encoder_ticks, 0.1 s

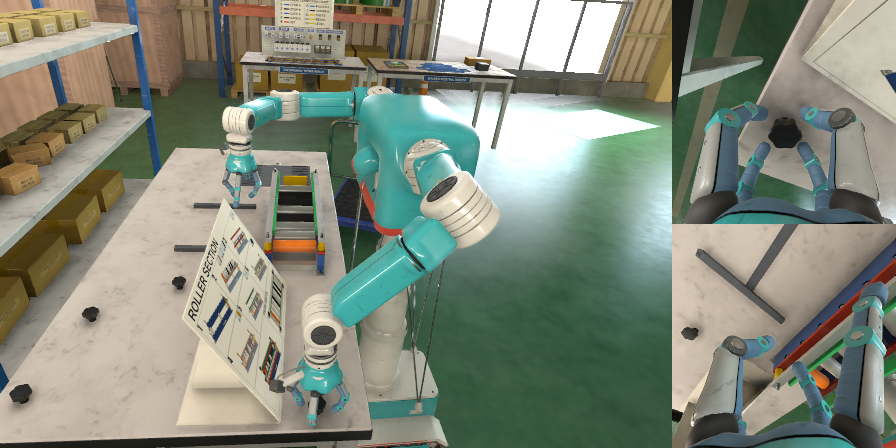R joints 89 18 -67 72 -93 94 77, 483 5 1036, 0 1 -100, -99 12 0, 32, tips 0 -23 123, 92 0 112, 0 23 123, -94 0 111. L joints 71 100 -113 97 -76 45 -15, 311 601 873, 0 0 -100, 96 -30 0, 50, tips 0 31 123, 32 0 123, 0 -32 123, -32 0 123. Torso joints 497. Base. Camera 386 1143 1586, -14 -86 -49, -99 12 6
3057,2258,1283,2864,987,3121,2921,32,0,-23,123,92,0,112,0,23,123,-94,0,111,2856,3184,760,3148,1181,2559,1879,50,0,31,123,32,0,123,0,-32,123,-32,0,123,497,0,0,2048

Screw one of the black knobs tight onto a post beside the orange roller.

3057,2258,1283,2864,987,3121,2921,32,0,-22,123,96,0,108,0,23,123,-97,0,108,2856,3184,760,3148,1181,2559,1879,42,0,26,123,28,0,123,0,-28,123,-28,0,123,497,0,0,2048
